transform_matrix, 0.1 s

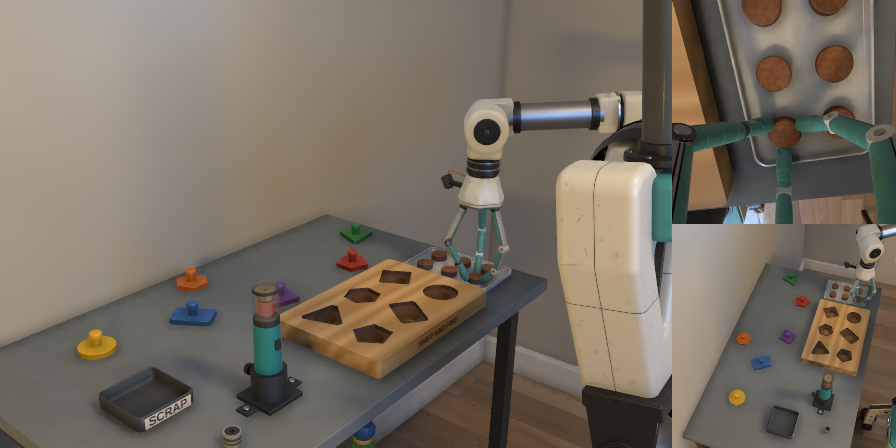R 420 -381 800, 0 0 -100, -65 -76 -1, 24, tips 0 -18 199, 16 10 199, -16 10 199. Base. Camera -184 850 1425, 57 -74 -36, -80 -61 0
matrix: 0.763 -0.646 0.003 0.420 -0.646 -0.763 0.004 -0.381 0.000 -0.005 -1.000 0.800; gripper: 0.024; thumb: 0.000 -0.018 0.199; index: 0.016 0.010 0.199; middle: -0.016 0.010 0.199
base: 0.000 0.000 0.000

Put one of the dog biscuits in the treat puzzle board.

matrix: 0.769 -0.640 0.002 0.424 -0.640 -0.769 0.005 -0.370 -0.001 -0.006 -1.000 0.828; gripper: 0.010; thumb: 0.000 -0.007 0.196; index: 0.002 0.001 0.195; middle: -0.003 0.002 0.194
